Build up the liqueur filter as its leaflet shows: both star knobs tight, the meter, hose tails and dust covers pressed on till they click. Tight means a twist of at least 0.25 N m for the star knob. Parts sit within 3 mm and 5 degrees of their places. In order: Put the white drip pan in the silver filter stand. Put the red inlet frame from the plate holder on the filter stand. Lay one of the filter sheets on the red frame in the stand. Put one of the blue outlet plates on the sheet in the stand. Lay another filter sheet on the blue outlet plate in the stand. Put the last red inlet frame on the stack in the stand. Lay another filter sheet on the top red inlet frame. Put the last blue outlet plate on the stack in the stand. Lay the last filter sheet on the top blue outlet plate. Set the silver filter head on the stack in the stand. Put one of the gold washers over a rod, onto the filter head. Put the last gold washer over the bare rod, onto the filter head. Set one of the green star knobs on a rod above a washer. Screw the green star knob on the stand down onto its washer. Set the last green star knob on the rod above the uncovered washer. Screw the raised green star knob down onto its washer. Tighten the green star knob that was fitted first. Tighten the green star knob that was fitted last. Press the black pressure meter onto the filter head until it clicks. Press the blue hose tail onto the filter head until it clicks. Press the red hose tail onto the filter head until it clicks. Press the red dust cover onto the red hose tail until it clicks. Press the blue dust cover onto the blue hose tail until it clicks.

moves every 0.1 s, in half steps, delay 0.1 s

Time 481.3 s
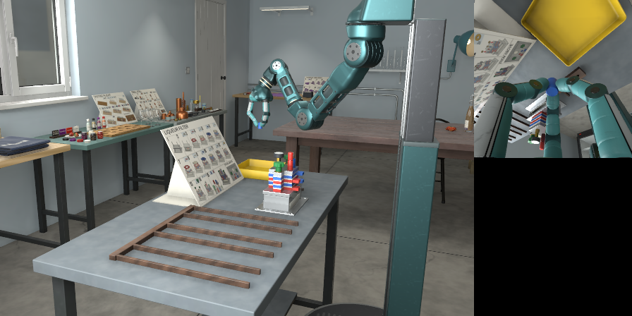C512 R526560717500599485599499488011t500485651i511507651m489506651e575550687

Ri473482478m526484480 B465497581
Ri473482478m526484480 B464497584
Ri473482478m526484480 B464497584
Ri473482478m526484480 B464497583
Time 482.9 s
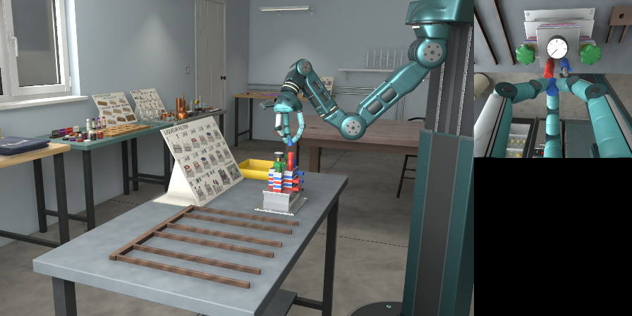C512 R548560630510599489580499560011t500485651i511507651m489506651e603550643

Ri474481478m526483480
R497502500i474481478m526483480
Ri474481478m526483480
Ri474481478m526483480
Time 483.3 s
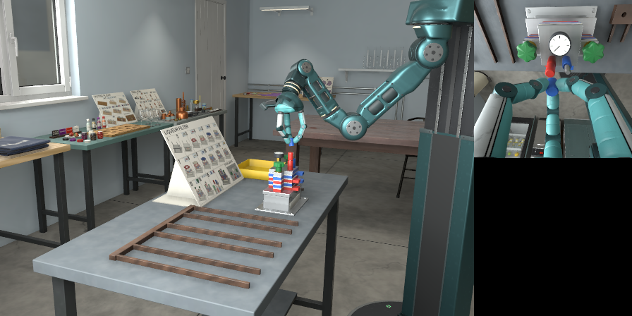C512 R548560630510599489580499560011t500485651i511507651m489506651e603550643

Ri474481478m526483480
R501500499500502500500t501524486i474481478m526483480
Ri474481478m526483480
Ri474480478m526483480
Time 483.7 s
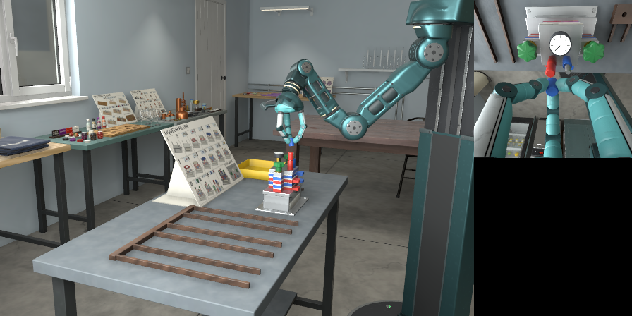C512 R549560630510599489580499560011t500485651i511507651m489506651e603550643

Ri474480478m526483480
Ri474480478m526483480
R504504507500506500500i474480478m526483480
R509510521500516500500i474480478m526483480
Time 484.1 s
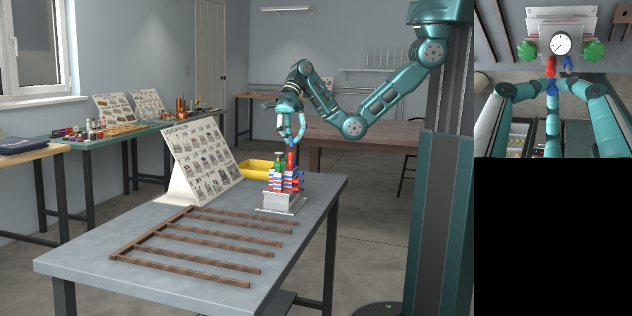C512 R549561630510599489581499558011t500485651i511507651m489506651e603551643

R512516530500520500500i474480478m526483480
R512520527500520500500i474480478m526483480
R508516520500514500500i474480478m526483480
R504508507500506500500i474480478m526483480
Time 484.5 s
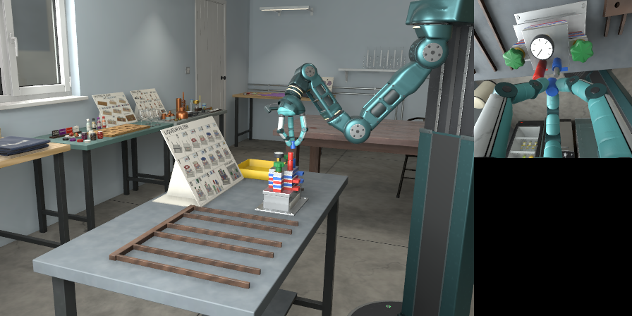C512 R551564635508599487588499548011t500485651i511507651m489506651e607553644

Ri474480478m525483480
Ri474480478m525483480
Ri474480478m525483480
R500500500504500502500i474480478m525483480
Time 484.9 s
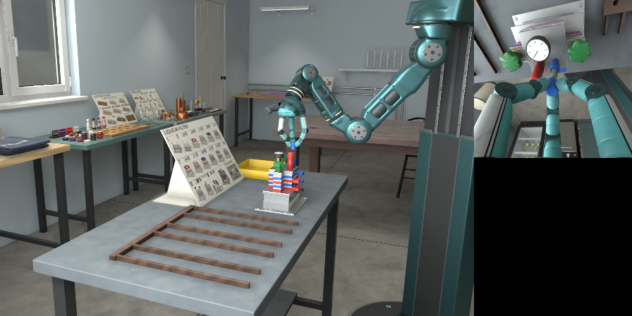C512 R551564636508599487589499546011t500485651i511507651m489506651e608554645

R501498499511500506500t501524485i474480478m525483480
R503498497515500507500t501524485i474480478m525483480
R503498497517500506500t501524485i474480478m525483480
R501498499513498505500i474480478m525483481
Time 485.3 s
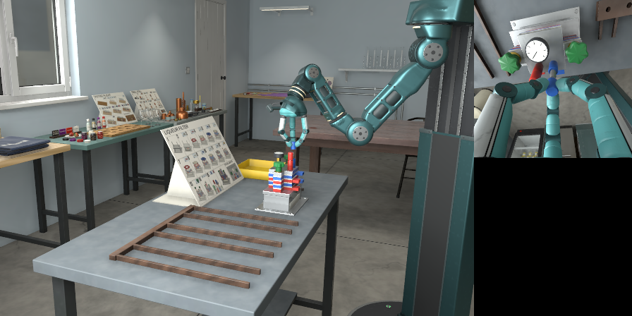C512 R551564636504600495589499546011t500485651i511507651m489506651e609555643

Ri474480478m525483481
Ri474480478m525483481
Rt501524485i474480478m525483480
Rt501524485i474480478m525483480
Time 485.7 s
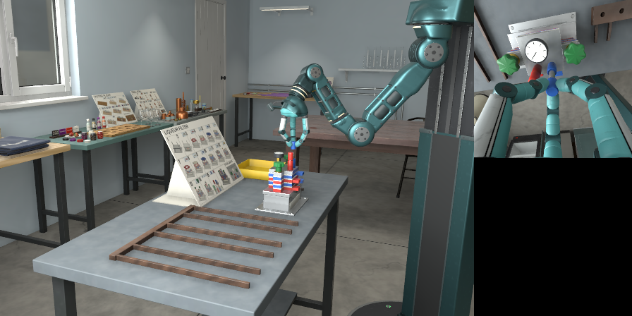C512 R551564636503600499588498547011t500485651i511507651m489506651e609555641

R501504499i474480478m525483481
R500508497t501524485i474480478m525483481
R500510500t501524485i474480478m525483481
R500512500t501524485i474480478m525483481
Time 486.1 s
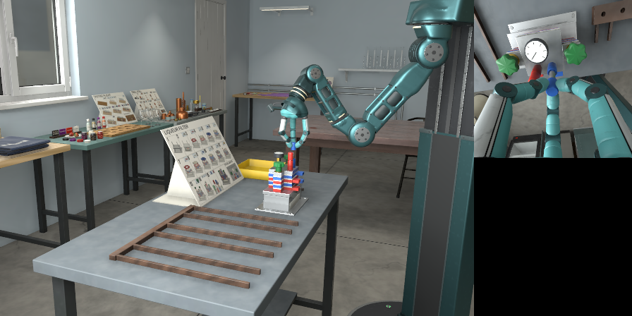C512 R551565636503600499588498547011t500485651i511507651m489506651e610556641

R500512500t501524485i474480478m525483481
R500512500t501524485i474480478m525483481
R500510500t501524485i474480478m525483481
R500510500t501524485i474480478m525483481
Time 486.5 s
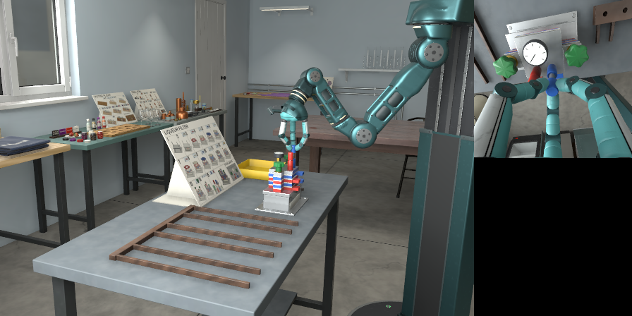C512 R551568636503600499588498547011t500485651i511507651m489506651e611557641

R500510500t501524485i474480478m525483481
R500512500t501524485i474480478m525483481
R500512500t501524485i474480478m525483481
R500510500t501524485i474479478m525483481
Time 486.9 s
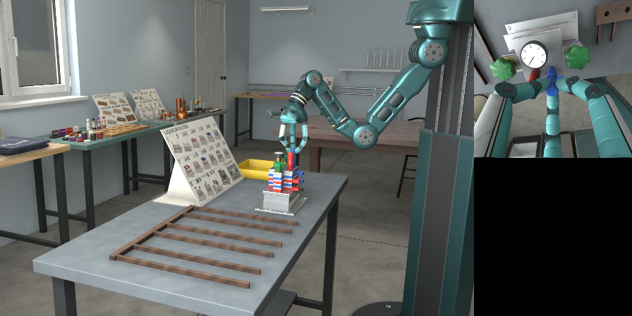C512 R551570636503600499588498547011t500485651i511507651m489506651e613558641

R500510500t501524485i474479478m525483481
R500510500t501524485i474479478m525483481
R500510500t501524485i474479478m525483481
R500512500t501524485i474479478m525483481
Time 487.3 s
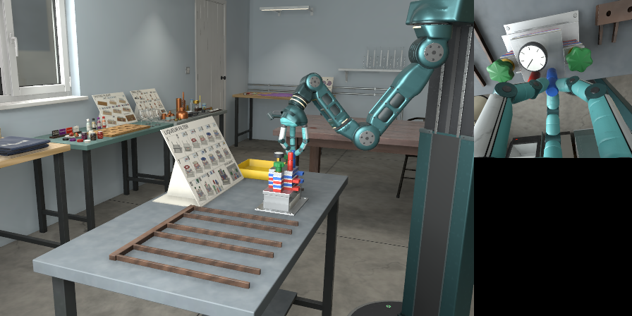C512 R551572636502600499588498547011t500485651i511507651m489506651e614559641

R500512500t501524485i474479478m525483481
Ri474479478m525483481
Rt501524485i474479478m525483481
Ri474479478m525483481
Ri474479478m525483481
R500508500i474479478m525483481
R500504500i474479478m524483481
R500500500i474479478m524483481
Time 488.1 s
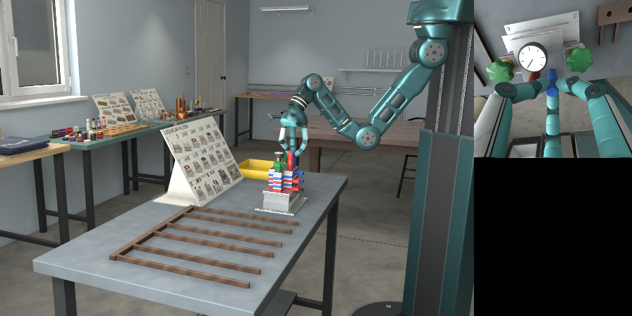C512 R551572636502600499588499547011t500485651i511507651m489506651e614559641

R500498500i474479478m524483481
R500496500t501524486i474479478m524483482
Rt501524486i474479478m524483482
Rt501524485i474479478m524483481
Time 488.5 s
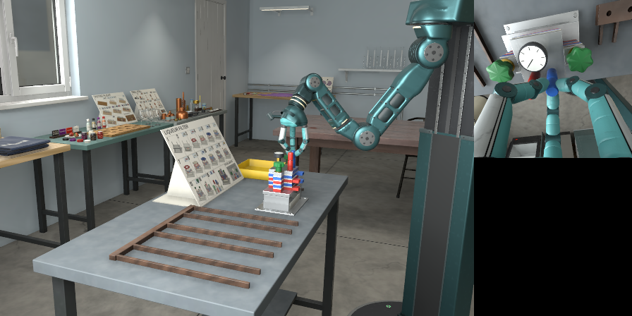C512 R551572636503600499588498547011t500485651i511507651m489506652e614559641

Rt501524485i475479478m525483481
Rt501524485i475479478m525483481
Rt501524485i475479478m525483481
Rt501523486i474481479m524484482
Rt500512494i487489492m512492493
Rt500499500i499500500m501500500
Ri501500500m499500500
Rt500499500i501501500m499501500
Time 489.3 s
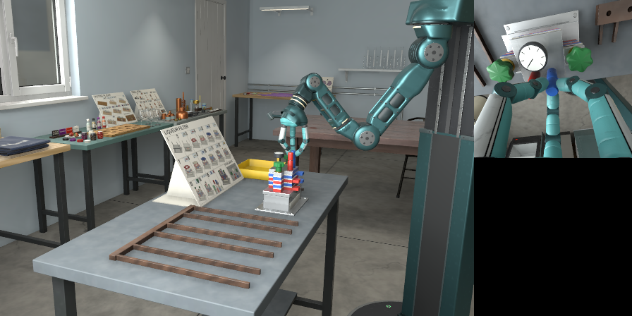C512 R551572636503600499588498547014t500483652i512507652m488507653e614559641

Rt500499499i501501499m499501499
Rt500498499i502501499m498501499
hold
Rt500499500
Ri502501500m498501500
Rt500500501i502501501m497501501
R500488500t500499501i502501501
R500466500i502501501
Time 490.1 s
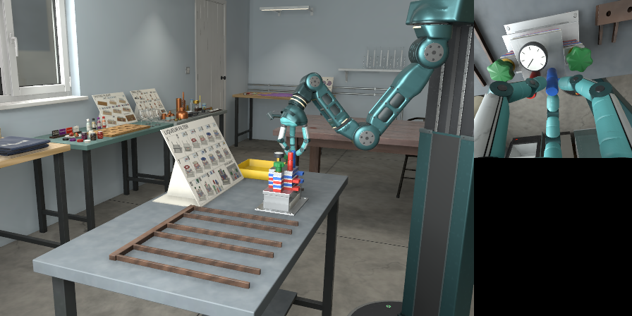C512 R551572636503600499588498547022t500481652i516509652m483510652e613558641

R489446491
R472438480
R457442469
R451454466
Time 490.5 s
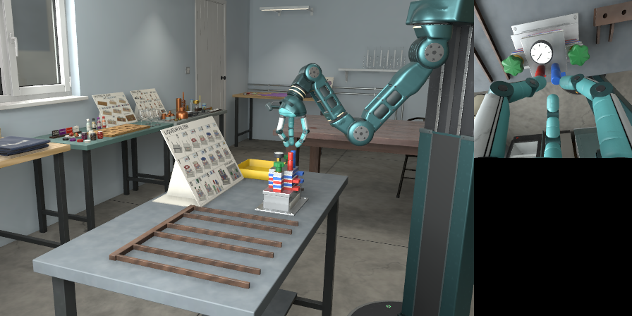C512 R549562634502600499588498547024t500480652i517510652m483510653e606553640

R457466469
R469476477
R485486487
R494494497
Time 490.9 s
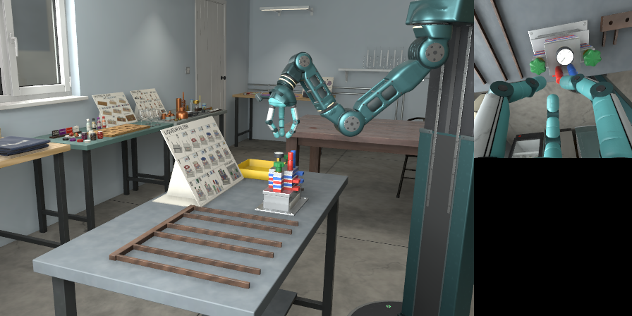C512 R540554628503600499588498547024t500480652i517510652m483510653e598545637

hold
hold
hold
hold
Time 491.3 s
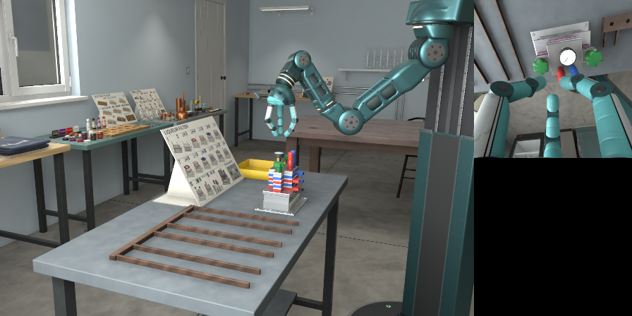C512 R539553627503600499588498547024t500480652i517510652m483510653e597545637

hold
hold
hold
hold
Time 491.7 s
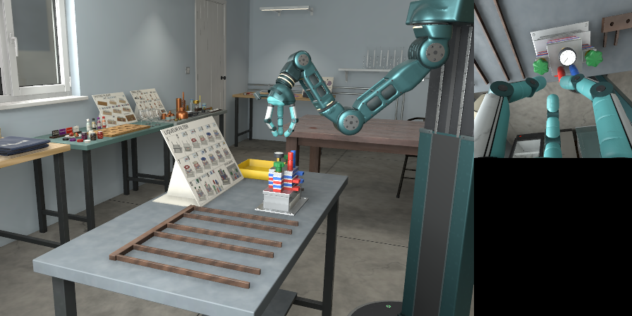C512 R539553627503600499588498547024t500480652i517510652m483510653e597545637

hold
hold
hold
hold
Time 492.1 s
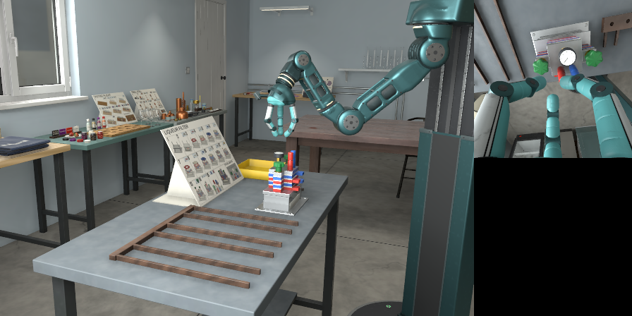C512 R539554627503600499588498547024t500480652i517510652m483510653e597545637

done
